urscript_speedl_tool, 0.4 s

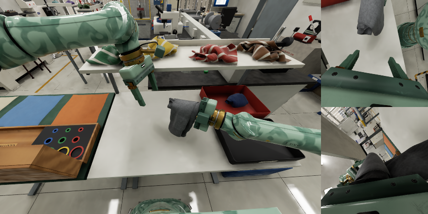R 77 315 286, -85 11 51, -10 93 -37, 5. L -43 263 299, 27 95 -14, -44 0 -90, 85. Base. Head -3 48. Camera 506, 0 74 67, 100 0 0

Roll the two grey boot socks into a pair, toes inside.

speedl(in_tool([-0.007, 0.010, -0.002, -0.12, 0.05, 0.00]), a=5) # right
rq_move(255) # right
speedl(in_tool([0.000, 0.000, 0.000, 0.00, 0.00, 0.00]), a=5) # left
rq_move(59) # left
set_base([0.000, 0.000, 0.000])
set_head([0.00, 0.00])
